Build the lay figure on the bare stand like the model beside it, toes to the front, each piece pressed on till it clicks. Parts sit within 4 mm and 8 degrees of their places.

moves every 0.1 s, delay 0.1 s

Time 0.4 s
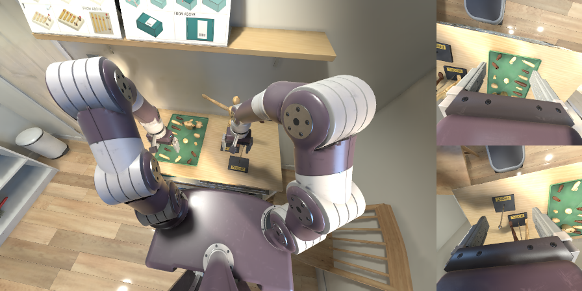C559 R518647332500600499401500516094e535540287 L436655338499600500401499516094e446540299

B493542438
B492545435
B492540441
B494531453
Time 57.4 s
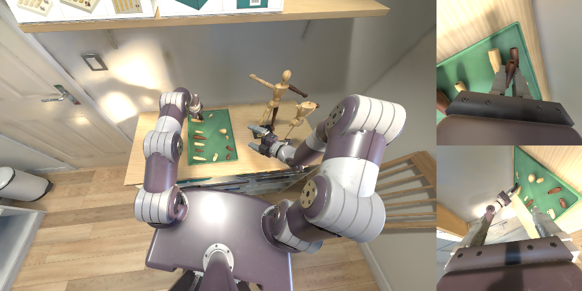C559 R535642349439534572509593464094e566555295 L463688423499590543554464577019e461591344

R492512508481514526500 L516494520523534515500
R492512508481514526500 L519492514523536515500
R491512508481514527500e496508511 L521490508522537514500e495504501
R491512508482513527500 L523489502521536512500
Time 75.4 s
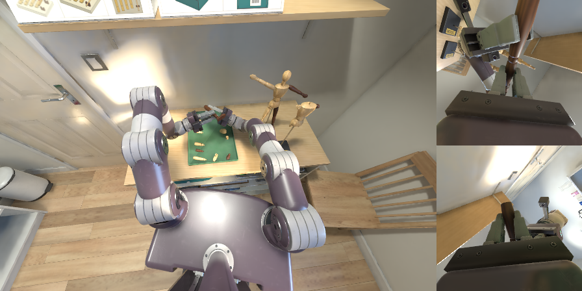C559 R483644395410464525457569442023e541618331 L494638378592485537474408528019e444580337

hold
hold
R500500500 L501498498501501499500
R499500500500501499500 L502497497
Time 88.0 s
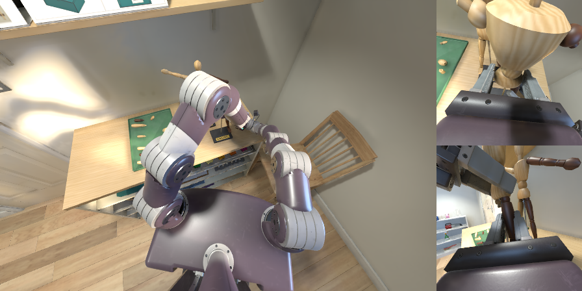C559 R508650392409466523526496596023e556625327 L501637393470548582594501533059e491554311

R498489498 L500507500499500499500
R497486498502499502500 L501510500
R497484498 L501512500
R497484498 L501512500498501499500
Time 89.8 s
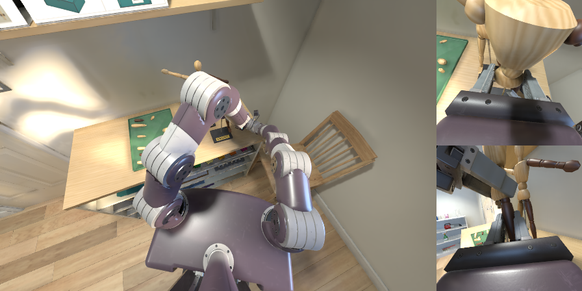C559 R508650392409465523527495596023e556625327 L502638394470549582594501533059e492554311

R502501498500500500500 L500498498
R511503496 L502494492
R520507494499500500500 L504491485
R523510495496501499500 L506488480
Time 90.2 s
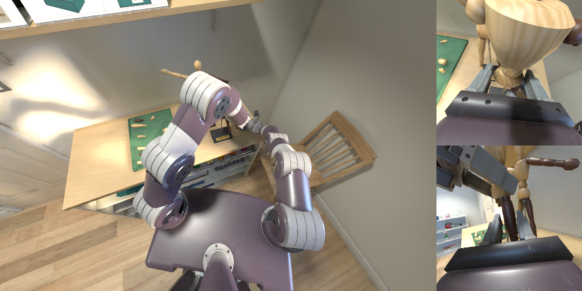C559 R510651392409465523526496596032e557626326 L502637392470549582594502533068e492554310

R519511498491501498500 L506488479
R512513503482503496500 L500491480499500499500
R505515507474505494500 L492495481497499499500
R502515509469507493500 L482498482494497498500
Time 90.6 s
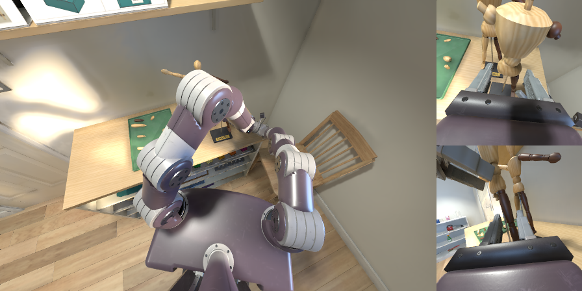C559 R517656391409472530528509596032e562625325 L504633385471550582594501533068e491549305

R503515508466510492500e501457501 L474501484493496496500e492494496
R505514505467512492500 L467502488494493493500
R507513503467513491500 L462501492494490490500
R509512499467516491500 L457499498496487487500
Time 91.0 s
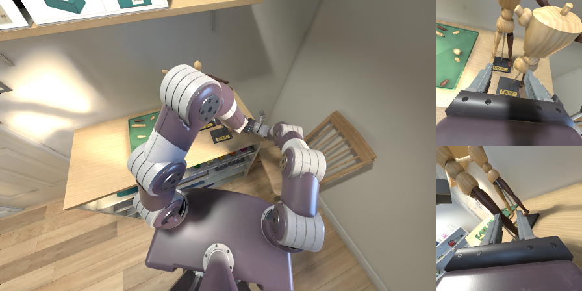C559 R520664395413499549543546578032e563610325 L494634379469558576592499539068e485545302

R512509496468518491500 L454497503498486486500
R516507492469521491500 L453495506500486486500
R519504489470523491500 L454494506501486487500
R521501484472525491500 L458493506502487488500
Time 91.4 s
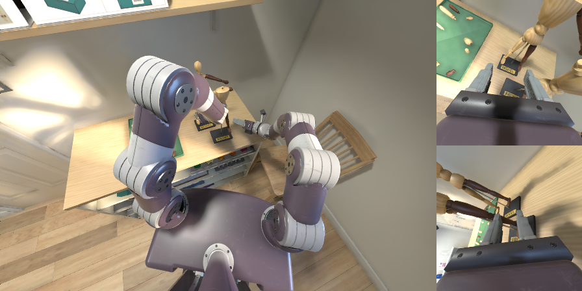C559 R524668394426530560562566542032e560590321 L478634379468566568583486554068e474541301

R523498481474526492500 L462493505502488489500
R522496480478524493500 L468493503502490491500
R519495482483521494500 L474494502502492492500
R515495486488516495500 L481495502502494494500
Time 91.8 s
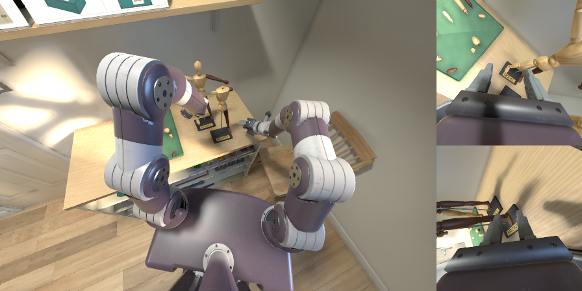C559 R534668386457564564575564486032e556572314 L460631382468571563567470568068e466538299

R511496489491511497500 L486496501502496496500
R506498495495506498500
L498499499
R500499500 L500499499
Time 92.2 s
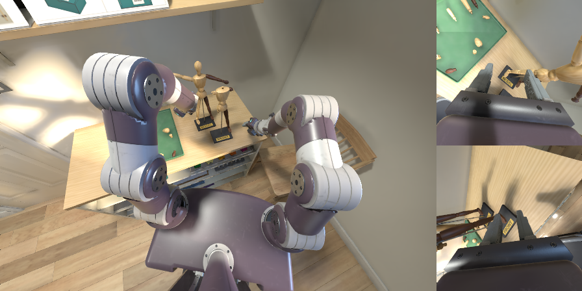C559 R539667382472575560574557464032e553565310 L454630383469571563561464571068e463538299

hold
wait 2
L501499499
hold
hold
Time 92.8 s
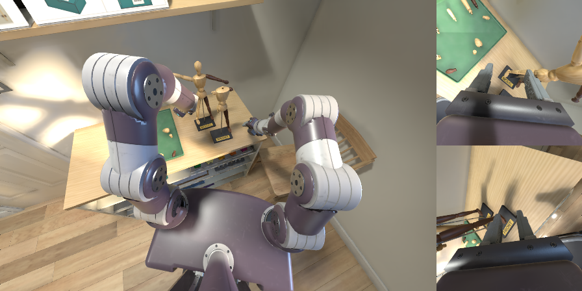C559 R539667382472575560574557464032e553565310 L454630383469571563561464571068e462538298

hold
B499502500
B497507500
B495515500
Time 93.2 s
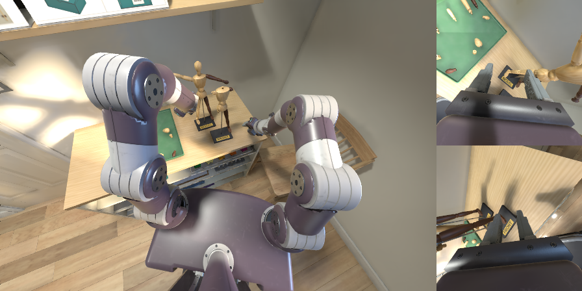C559 R539667382472575560574557464032e553565310 L454630383469571563561464571068e462538298

B492523500
B488531500
B485538500
B483545500
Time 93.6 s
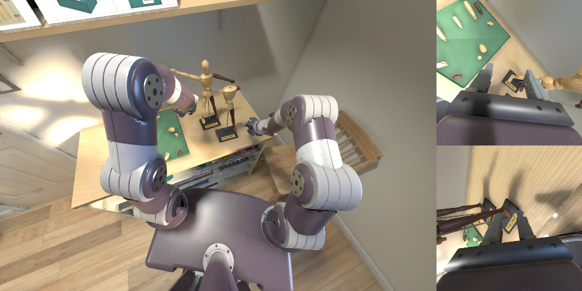C559 R539667381472575560574557464032e554565310 L453630383469571563561464571068e464538298

B481551500
B479555500
B476560501
B475564501
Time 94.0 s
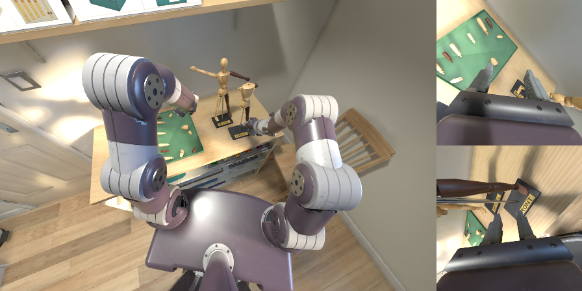C559 R539667382472575560574557464032e552565309 L454630383469571563561464571068e462538298

B474567500
B474568500
B474569501
B474569501
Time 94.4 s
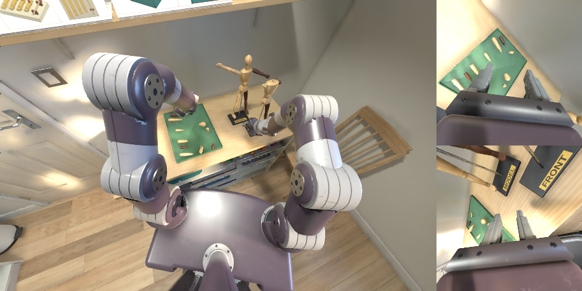C559 R539667382472575560574557464032e557565310 L454630383469571563561464571068e466538299

B474568500
B475566500
B477562500
B478558500
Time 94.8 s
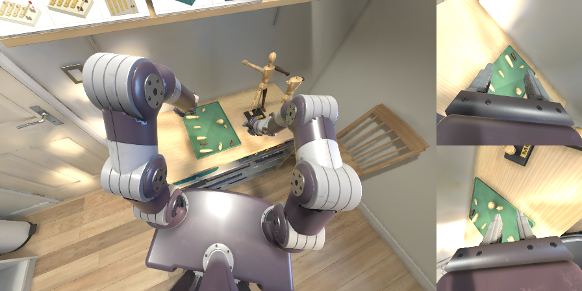C559 R540667382472575560574557464032e557565311 L454630383469571563561464571068e467538299

B479553500
B482547501
B484541501
B487534500
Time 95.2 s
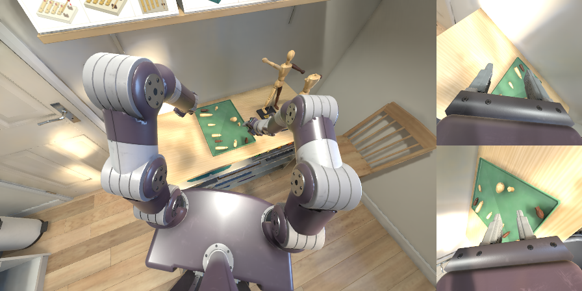C559 R540667382472575560574557464032e554565310 L454630383469571563561464571068e463538299

B490527500
B493519500
B496510500
hold
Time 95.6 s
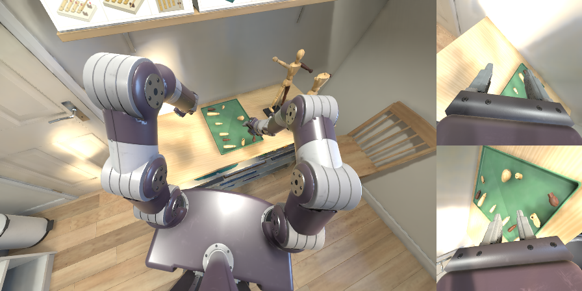C559 R540667382472575560574557464032e554565310 L454630383469571563561464571068e464538299

hold
hold
hold
hold
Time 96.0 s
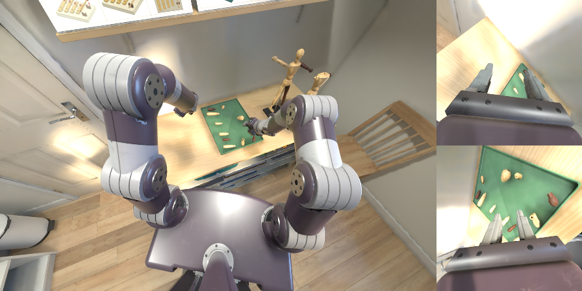C559 R539667382472575560574557464032e553565310 L454630383469571563561464571068e462538298

hold
hold
hold
R496505500496505499497
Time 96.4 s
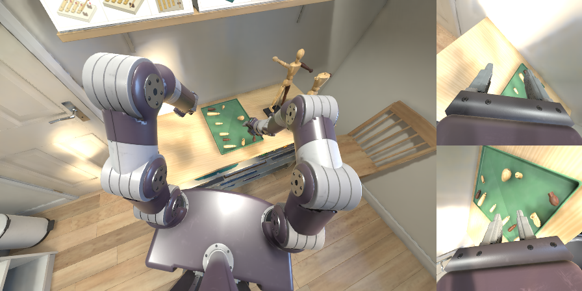C559 R539667382472575560574557464032e553565310 L454630383469571563561464571068e463538299

R491511501492510497500
R484516500487516495500
R480518498484522494500
R476519493482527493500
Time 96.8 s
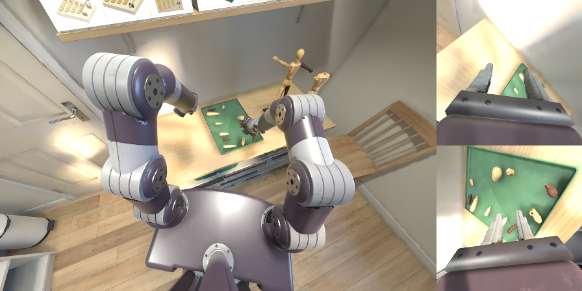C559 R535673382486584553569547444029e547566312 L454630383469571563561464571068e462538299

R473517488482529493500
R470514482482530493500
R469512476482530494500
R469509473483527495500
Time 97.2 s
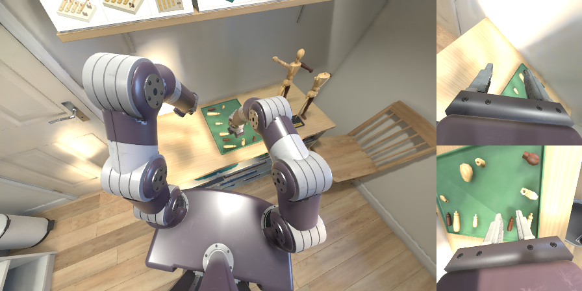C559 R523680377512595530541522412029e532572315 L454630383469571563561464571068e463538298

R471507474485522496500
R477507478489516496500
R483509482492512497500
R492512490495507499500
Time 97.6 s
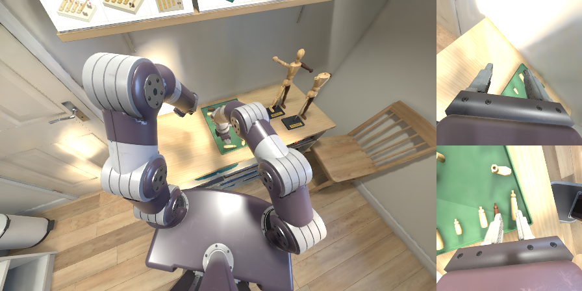C559 R513683368523597508516504401029e521579317 L454630383469571563561464571068e463538298

R498514496
R501510499
hold
hold
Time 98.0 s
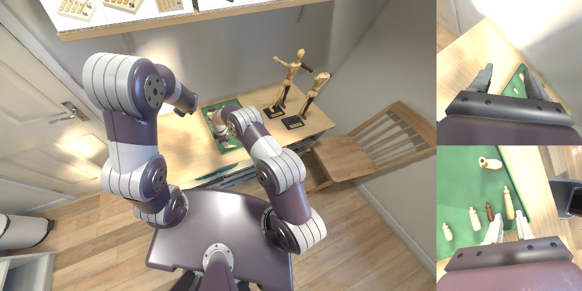C559 R510688366524597502509499400029e518585319 L454630383469571563561464571068e463538298

hold
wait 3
R502499500
hold
hold
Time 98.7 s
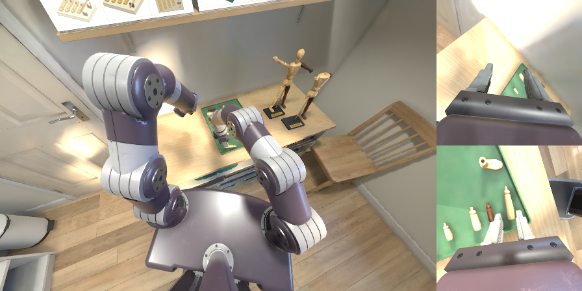C559 R511688366524597502510499400029e518585319 L454630383469571563561464571068e463538298

hold
R504503498
R508507497500499500500
R509512498
R506514499
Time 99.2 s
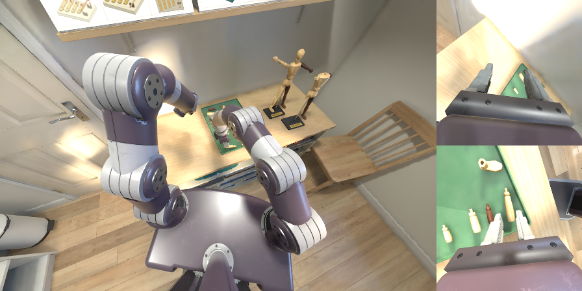C559 R512689366524597502510499400029e519585319 L454630383469571563561464571068e463538298

R505516500
R504515500
R504512499
R503507499
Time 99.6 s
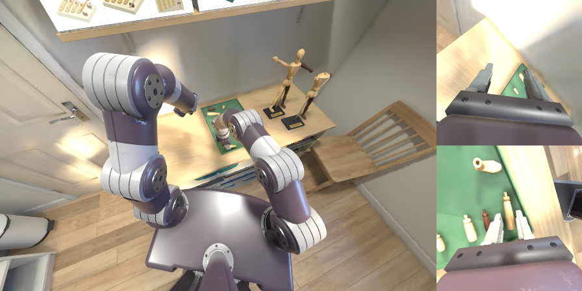C559 R514696366524597502510499401029e520590321 L454630383469571563561464571068e463538298

R502503499
R501501499
hold
hold
R500499499500500500470
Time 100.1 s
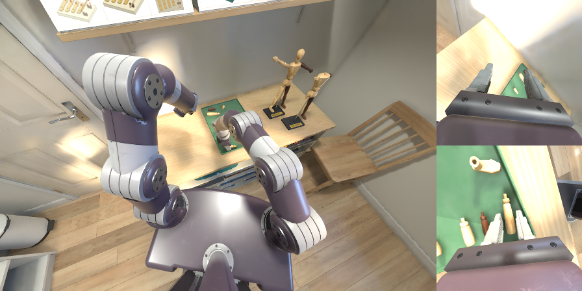C559 R515698366524597502510499401029e520591321 L454630383469571563561464571068e463538298

hold
hold
hold
R500493499 L505503497499500499500
R500482499 L512511495497501496500
